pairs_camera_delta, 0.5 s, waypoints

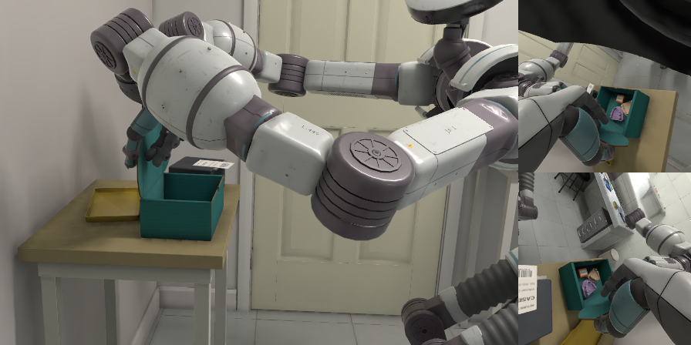R -204 -90 1335, -41 91 10, 48 31 -82, 41, tips 21 27 153, 29 88 155, 6 89 155. L -217 -29 1116, -38 83 40, -57 13 -81, 41, tips 21 -27 153, 30 -88 154, 6 -88 154. Base. Camera 431, 3 -97 -25

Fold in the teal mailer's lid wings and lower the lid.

R: position x=+9 y=-2 z=-6 rotation rx=-9.3 ry=+16.9 rz=+7.6 grip=-1 thumb thumb_x=+0 thumb_y=+1 thumb_z=+0 index index_x=+0 index_y=+0 index_z=+0 middle middle_x=+0 middle_y=+0 middle_z=+0 | L: position x=+11 y=-4 z=+4 rotation rx=+9.3 ry=-18.3 rz=-2.6 grip=-1 thumb thumb_x=+0 thumb_y=+0 thumb_z=+1 index index_x=+0 index_y=+0 index_z=+0 middle middle_x=+0 middle_y=+1 middle_z=+0 | base forward=+0 left=+0 turn_left=+0.0
